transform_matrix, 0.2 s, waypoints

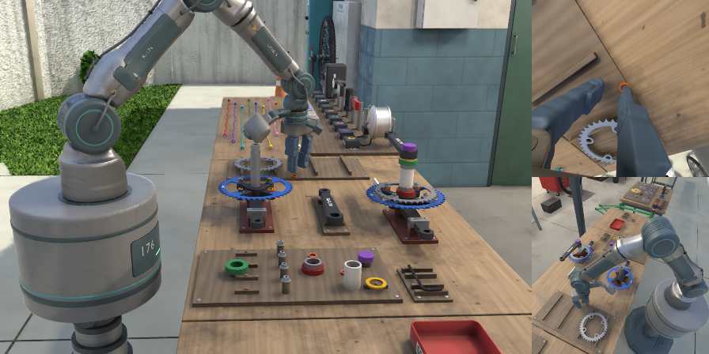R 432 407 26, -4 5 -100, -52 -86 -2, 27. Base. Camera 756 -1114 513, -25 92 -32, 97 26 0
matrix: 0.855 -0.517 -0.038 0.432 -0.515 -0.856 0.047 0.407 -0.057 -0.021 -0.998 0.026; gripper: 0.027
base: 0.000 0.000 0.000

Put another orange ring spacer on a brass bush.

matrix: 0.990 -0.115 -0.083 0.433 -0.112 -0.993 0.045 0.395 -0.088 -0.036 -0.995 0.028
